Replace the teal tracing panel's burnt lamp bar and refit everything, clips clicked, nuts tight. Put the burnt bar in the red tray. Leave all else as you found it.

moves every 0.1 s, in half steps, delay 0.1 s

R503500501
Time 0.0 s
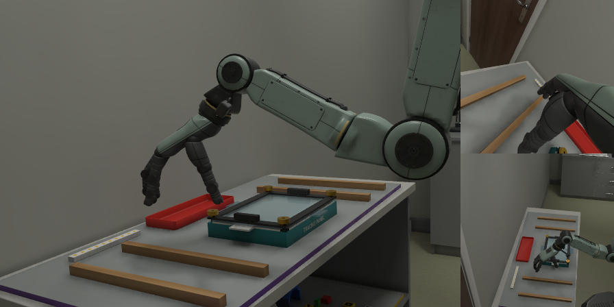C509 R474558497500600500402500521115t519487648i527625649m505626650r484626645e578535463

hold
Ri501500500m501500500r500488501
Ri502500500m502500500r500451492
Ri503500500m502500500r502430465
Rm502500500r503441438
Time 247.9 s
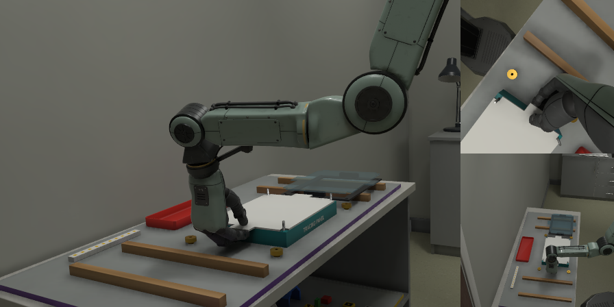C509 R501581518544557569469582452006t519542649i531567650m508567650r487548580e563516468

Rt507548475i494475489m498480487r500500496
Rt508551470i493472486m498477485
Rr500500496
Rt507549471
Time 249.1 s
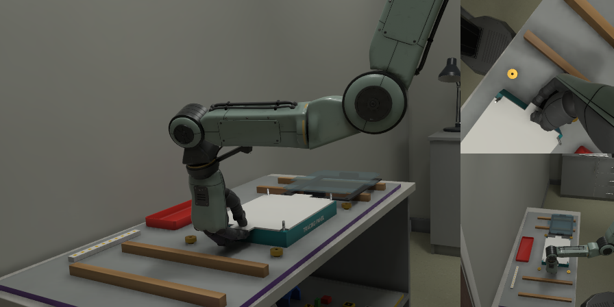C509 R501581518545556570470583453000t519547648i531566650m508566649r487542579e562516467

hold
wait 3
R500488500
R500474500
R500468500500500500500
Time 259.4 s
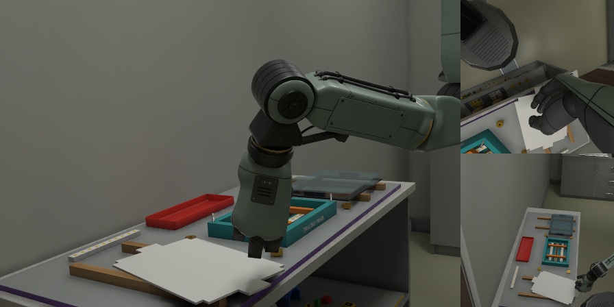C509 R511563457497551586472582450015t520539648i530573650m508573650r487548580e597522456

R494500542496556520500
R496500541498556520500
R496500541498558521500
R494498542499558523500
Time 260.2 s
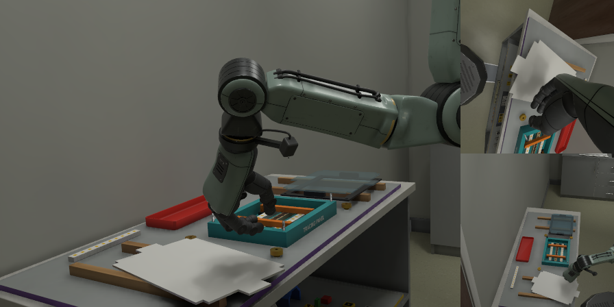C509 R511563474549563561422562498015t520539648i530573650m508573650r487548580e590522455

R495498545503556524500
R496498547503556522500
R495498550503556522500
R495498552505556523500
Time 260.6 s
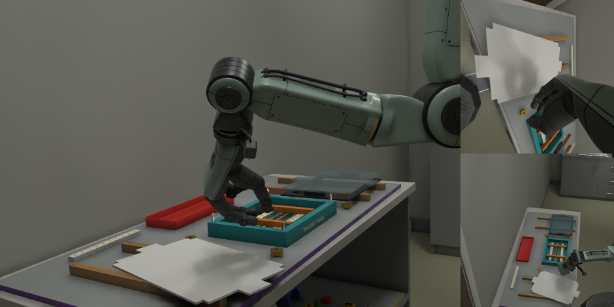C509 R510563483559571537420548535015t520539648i530573650m508573650r487548580e586521455

R498498553506556525500
R498498555508556525500
R499500557507556523500
R502500558507556523500
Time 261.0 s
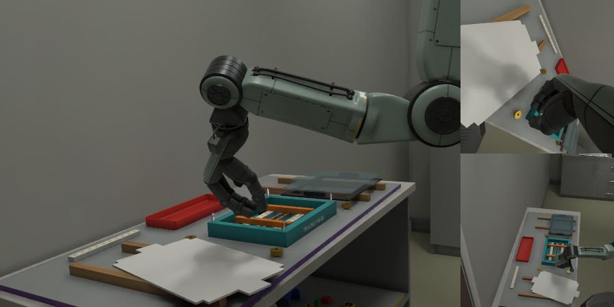C509 R508563493556581514436532569015t520539648i530573650m508573650r487548580e583521457

R504498560510556524500
R505498561512556524500
R507500563512554524500
R510500566514554523500
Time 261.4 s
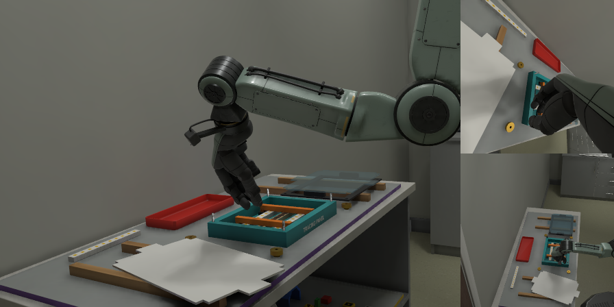C509 R508563506543590497468519593015t520539648i530573650m508573650r487548580e580521460

R513500567514556523500
R515500569514556523500
R520500569515554522500
R524500568517554522500
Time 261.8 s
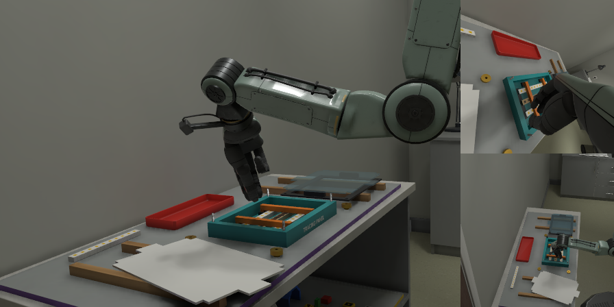C509 R509563520523597491508507599015t520539648i530573650m508573650r487548580e577520463

R525500567517554522500
R523500560515548520500
R517502547511536515500
R512502530507522508500
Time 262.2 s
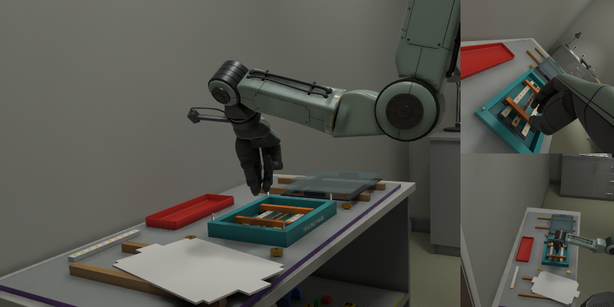C509 R513563534504600497545501589015t520539648i530573650m508573650r487548580e576519466

hold
R503502501502502499500
hold
hold
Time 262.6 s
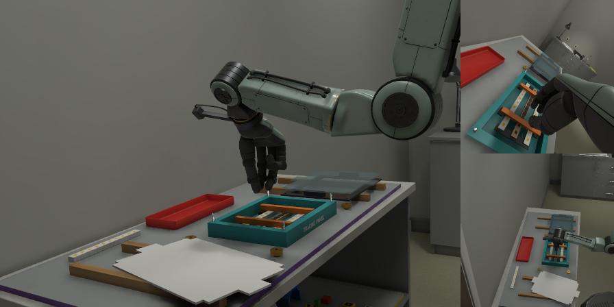C509 R514563538500600500554500584015t520539648i530573650m508573650r487548580e575519467

R500506500
R500520500e496518499
R500534500e497536499
R500542500e497544499
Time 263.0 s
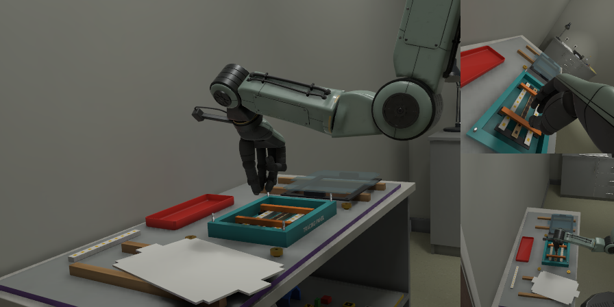C509 R514565538500600500554500584015t520539648i530573650m508573650r487548580e575520467

R501540502e498540501
R503530501e498530501
hold
hold
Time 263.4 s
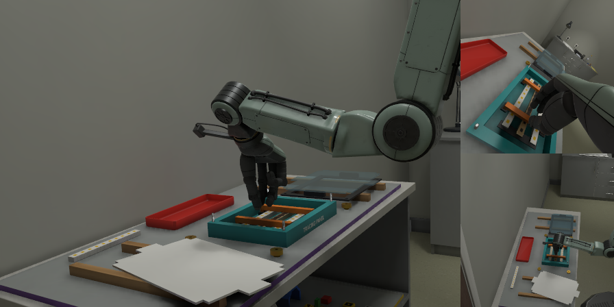C509 R514573538501600500554500584015t520539648i530573650m508573650r487548580e575529467

R500502500
hold
hold
R503514501
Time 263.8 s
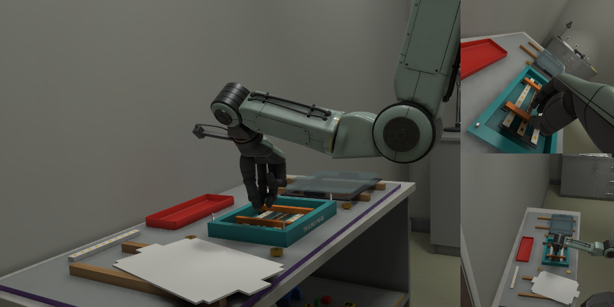C509 R514573538500600500554499584015t520539648i530573650m508573650r487548580e574529467

R505522503498500501500
R505518503
hold
R503502501
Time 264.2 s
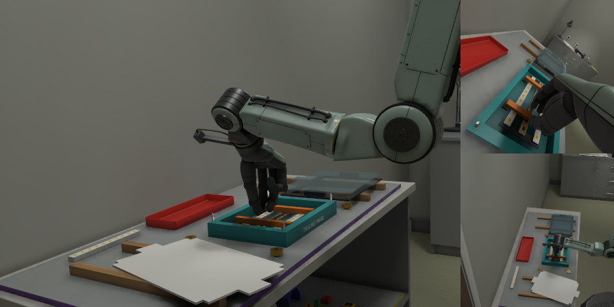C509 R514576538500600500554500584015t520539648i530573650m508573650r487548580e575529467

hold
hold
hold
R505502503
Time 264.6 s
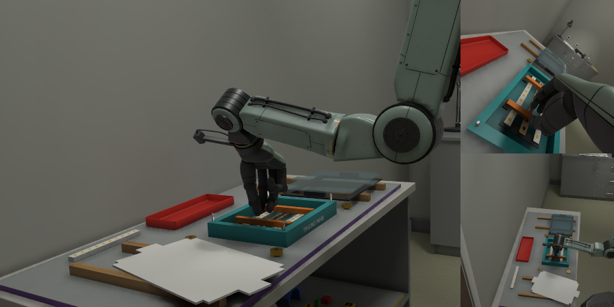C509 R514576538500600500554500584015t520539648i530573650m508573650r487548580e575529467

R506502505
R506502505
hold
hold
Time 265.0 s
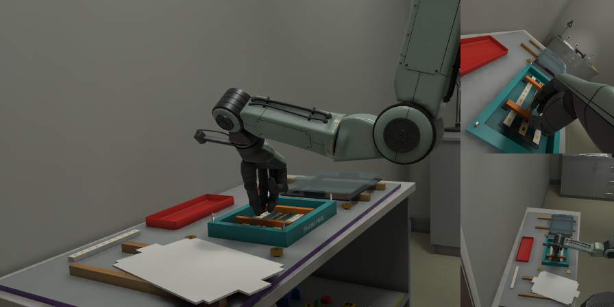C509 R515576538500600500554500584015t520539648i530573650m508573650r487548580e575529467

R503506501t500498500i500502500m500502500
R503512501501500502500t500495500i500505500m500506500
R501516502
R501520502
